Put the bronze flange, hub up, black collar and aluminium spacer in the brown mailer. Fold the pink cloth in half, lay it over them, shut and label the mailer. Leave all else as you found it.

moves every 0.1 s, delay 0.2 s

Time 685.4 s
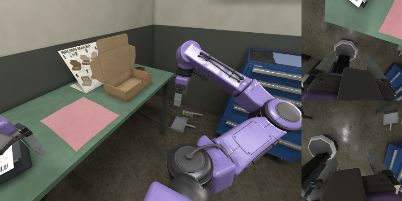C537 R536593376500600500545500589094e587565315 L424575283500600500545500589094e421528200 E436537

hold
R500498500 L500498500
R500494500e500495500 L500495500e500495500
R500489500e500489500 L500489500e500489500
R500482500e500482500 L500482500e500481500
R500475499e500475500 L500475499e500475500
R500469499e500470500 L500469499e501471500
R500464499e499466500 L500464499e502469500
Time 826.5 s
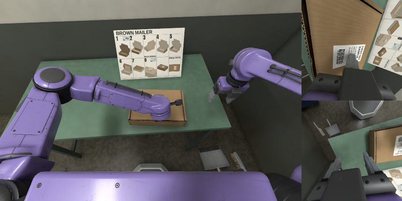C558 R575622325500600500400500502070e629563261 L508649337501582557502443582000e429576310 E500558

L500507498e499509499
L499498499e497503499
Re499501501 L499492497e497499499
L499491489e500495500
L499494481
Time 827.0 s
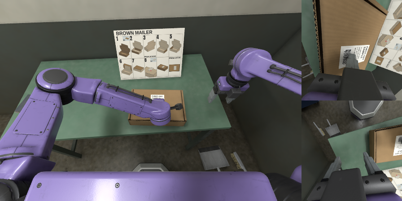C558 R575623325500600500400500502070e629563261 L509652334501582558502442582000e430578310 E500558

L500502482
L500510487
L500511494
L500507498
L500498499
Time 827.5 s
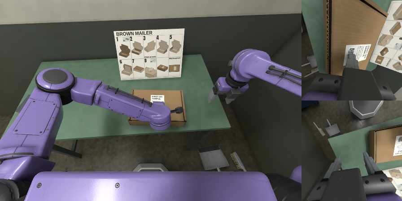C558 R575623325500600500400500502070e629563261 L508651329501582558502442582000e430578310 E500558

L500492498
L500490498
hold
hold
hold
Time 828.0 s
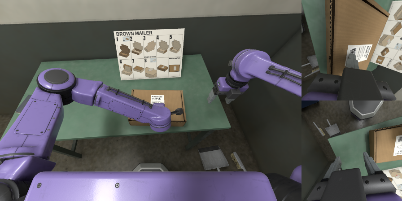C558 R575624325500600500400500502070e629563261 L508651328501582558502442582000e430577310 E500558

hold
hold
L499488500
L496477501499500500500
L481474503494500500500
L462479506489500500500
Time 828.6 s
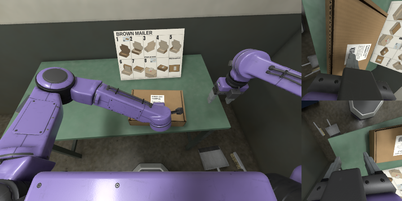C558 R575623325500600500400500502070e629563261 L508650328501582557502443582000e430576310 E500558

L445487510486500500500
L435492514486500500500e429497477
L431496515488500500500
L430497516490500500540
L430497516491500500540
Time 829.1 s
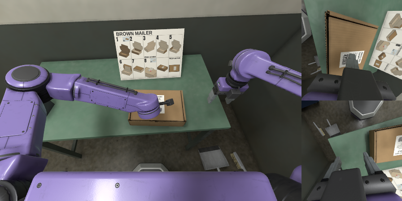C558 R575623325500600500400500502070e629563261 L495643331501588547502453588000e414572306 E500558

L431496516491499500540
L431496516491499501530
L433496516491499501500
L438496514492500501500e466499465
L445496512493500500500
